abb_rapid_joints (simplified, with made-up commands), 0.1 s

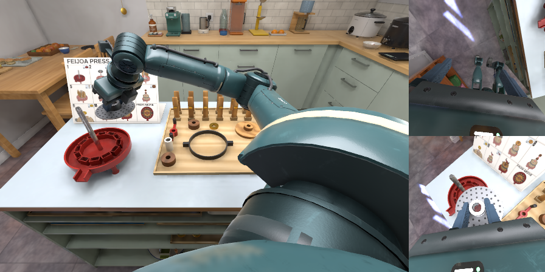R joints 74 52 -59 107 58 -78 40, 578 -234 251, 65 10 -75, 16 -99 0, 33. L joints 133 48 -109 103 -60 98 -128, 413 225 341, 0 0 -100, 0 -100 0, 110. Torso joints 378. Base. Head -50 41. Camera 84 -65 514, 49 -58 -66, -76 -65 0
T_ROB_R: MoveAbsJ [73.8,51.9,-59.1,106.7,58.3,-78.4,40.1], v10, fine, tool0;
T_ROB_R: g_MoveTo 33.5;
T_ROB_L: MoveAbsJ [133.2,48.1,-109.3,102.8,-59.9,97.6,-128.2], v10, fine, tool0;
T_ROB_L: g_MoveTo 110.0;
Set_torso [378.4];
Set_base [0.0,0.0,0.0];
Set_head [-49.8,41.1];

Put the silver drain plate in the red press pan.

T_ROB_R: MoveAbsJ [78.3,41.8,-59.9,96.4,55.9,-80.8,39.6], v500, fine, tool0;
T_ROB_R: g_MoveTo 24.6;
T_ROB_L: MoveAbsJ [133.2,48.1,-109.3,102.8,-59.8,97.6,-128.1], v10, fine, tool0;
Set_base [-0.2,-0.2,0.0];
Set_head [-49.7,41.1];
